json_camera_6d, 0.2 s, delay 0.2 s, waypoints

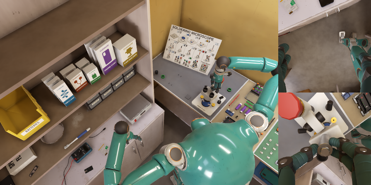R 496 -44 1319, 8 55 83, 12 82 -56, 18, tips 0 -19 145, 12 16 146, -12 16 146. L -65 304 1181, 9 54 83, 94 -33 11, 126, tips 0 75 145, 12 -74 147, -12 -74 147. Base. Camera 1350, -9 -54 -84
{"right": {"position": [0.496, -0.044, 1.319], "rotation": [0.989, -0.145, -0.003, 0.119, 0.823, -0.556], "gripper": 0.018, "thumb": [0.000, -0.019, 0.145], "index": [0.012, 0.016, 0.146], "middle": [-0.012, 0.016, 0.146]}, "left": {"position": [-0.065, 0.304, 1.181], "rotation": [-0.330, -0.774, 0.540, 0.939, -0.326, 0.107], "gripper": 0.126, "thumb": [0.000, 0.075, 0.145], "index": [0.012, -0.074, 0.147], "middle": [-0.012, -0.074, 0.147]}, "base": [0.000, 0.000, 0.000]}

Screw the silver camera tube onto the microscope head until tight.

{"right": {"position": [0.497, -0.045, 1.319], "rotation": [0.980, 0.110, -0.167, -0.184, 0.829, -0.528], "gripper": 0.004, "thumb": [0.000, 0.003, 0.134], "index": [0.012, -0.003, 0.139], "middle": [-0.012, -0.003, 0.138]}, "left": {"position": [-0.065, 0.304, 1.182], "rotation": [-0.330, -0.776, 0.538, 0.940, -0.324, 0.109], "gripper": 0.126, "thumb": [0.000, 0.075, 0.145], "index": [0.012, -0.074, 0.147], "middle": [-0.012, -0.074, 0.147]}, "base": [0.000, 0.000, 0.000]}
